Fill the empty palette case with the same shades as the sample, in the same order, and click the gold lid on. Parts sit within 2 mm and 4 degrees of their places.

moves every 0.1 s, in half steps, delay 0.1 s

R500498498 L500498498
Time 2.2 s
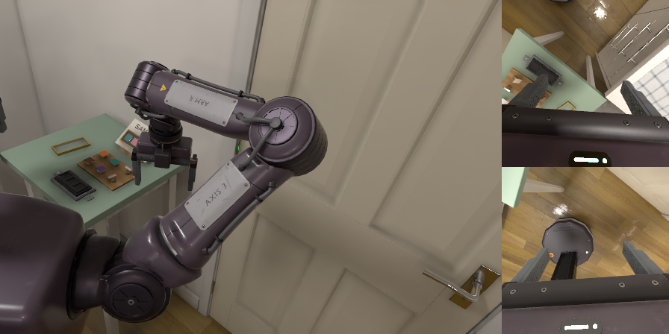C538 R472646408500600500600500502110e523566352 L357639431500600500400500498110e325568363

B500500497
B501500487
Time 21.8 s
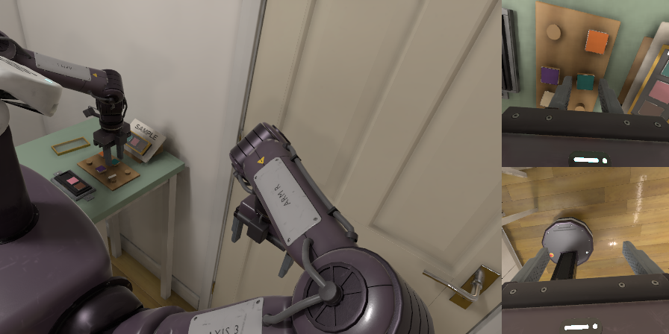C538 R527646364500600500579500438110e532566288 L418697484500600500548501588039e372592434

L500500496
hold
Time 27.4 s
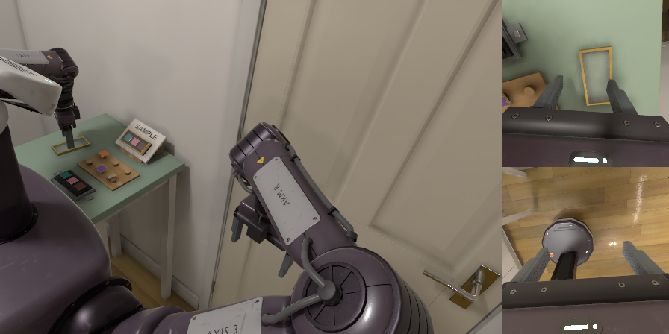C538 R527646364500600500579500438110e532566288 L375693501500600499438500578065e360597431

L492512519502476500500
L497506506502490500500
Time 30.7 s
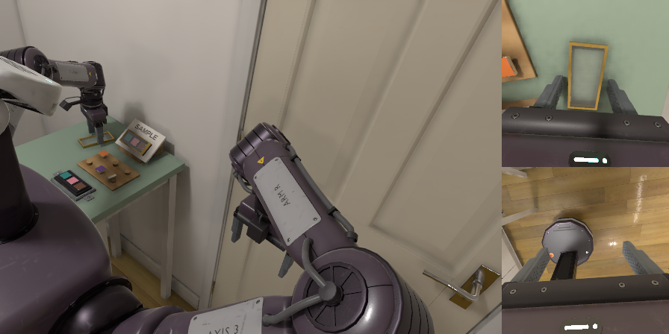C538 R527646364500600500579500438110e532566288 L392700518500600500435500576065e387601440

hold
hold
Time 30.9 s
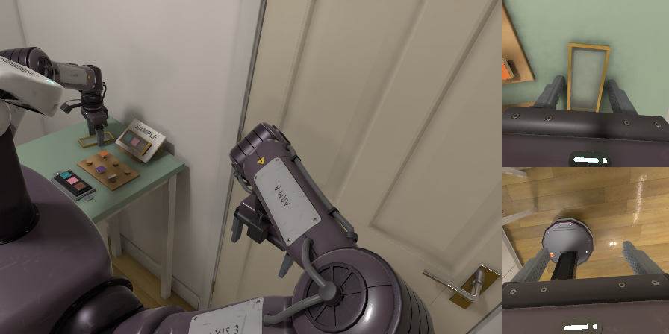C538 R527646364500600500579500438110e532566288 L392701518500600500435500576065e387601440

hold
L500498496
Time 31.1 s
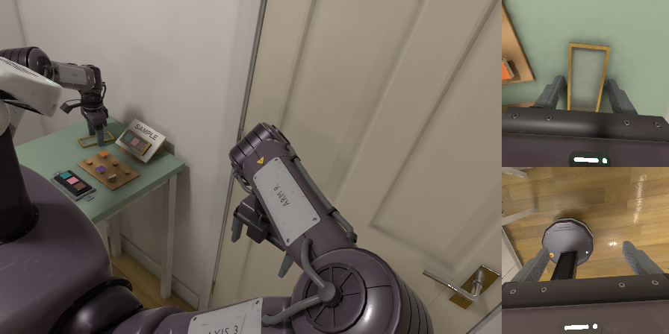C538 R527646364500600500579500438110e532566288 L392701517500600500435500576065e387601440

L500498496500500500471
hold
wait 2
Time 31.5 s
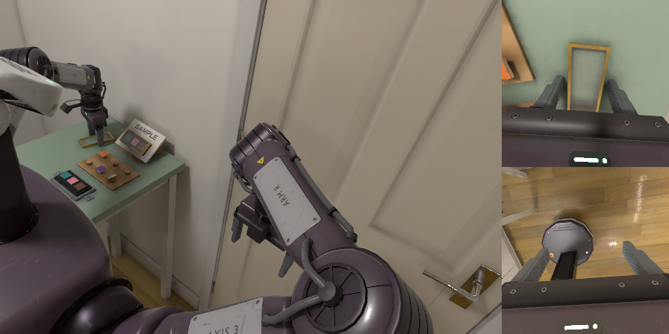C538 R527646364500600500579500438110e532566288 L392701517500600500435500576065e387601440

hold
hold
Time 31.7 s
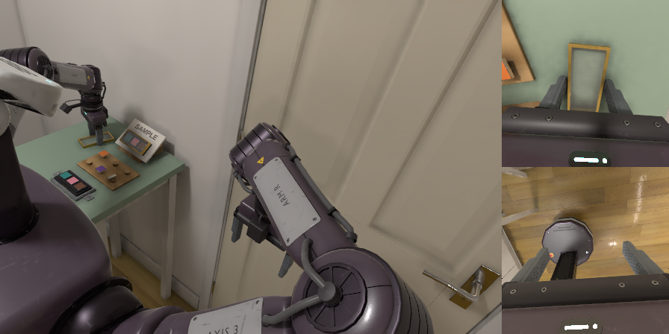C538 R527646364500600500579500438110e532566288 L392701517500600500435500576051e387601440

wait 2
L500494498
L500482498
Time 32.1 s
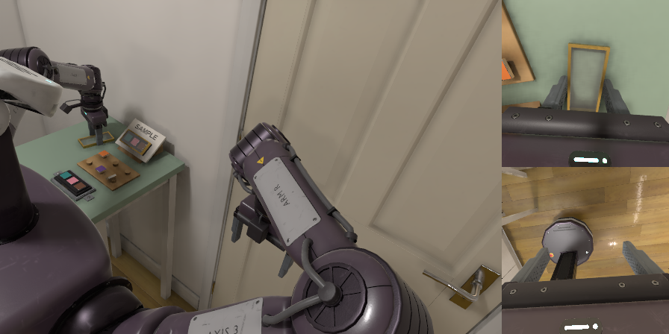C538 R527646364500600500579500438110e532566288 L392701517500600500435500576051e387601440

L501464494500502500500
L502438478500510500500
